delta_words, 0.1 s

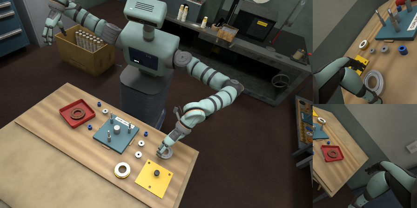R -377 475 756, 0 100 0, -36 0 -93, 81, tips 13 -10 103, 18 89 104, 3 90 105. L 151 686 368, 0 100 0, 69 0 72, 80, tips 13 7 104, 20 -85 105, 6 -85 105. Base. Camera 740, 12 74 66, 99 -16 0

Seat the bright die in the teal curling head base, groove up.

R right 0 tipaway 0 L right 4 down 3 near 1 ccw 1 close 1t500500500i500501500m500500500 B500500500
